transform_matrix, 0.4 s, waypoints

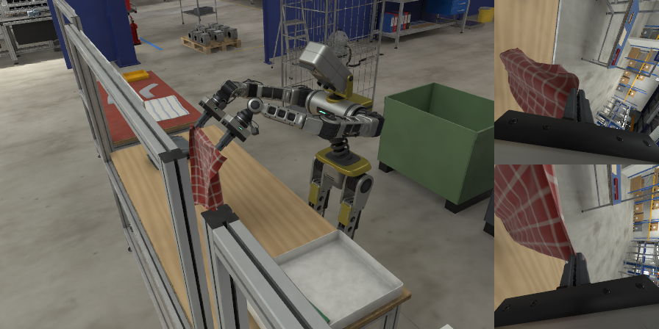R 683 -185 1280, 78 -9 -62, 62 -6 78, 2. L 707 45 1280, 78 -9 -62, 62 -7 78, 3. Base. Camera 1315 1222 1977, -45 -73 -51, -83 55 -6
right matrix: 0.109 0.621 0.776 0.683 0.994 -0.064 -0.089 -0.185 -0.005 0.781 -0.624 1.280; gripper: 0.002
left matrix: 0.111 0.620 0.777 0.707 0.994 -0.069 -0.087 0.045 0.000 0.782 -0.624 1.280; gripper: 0.003
base: 0.000 0.000 0.000

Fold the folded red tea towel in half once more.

right matrix: 0.110 0.573 0.812 0.698 0.994 -0.065 -0.089 -0.187 0.002 0.817 -0.577 1.255; gripper: 0.003
left matrix: 0.111 0.570 0.814 0.723 0.994 -0.061 -0.093 0.043 -0.003 0.820 -0.573 1.255; gripper: 0.006
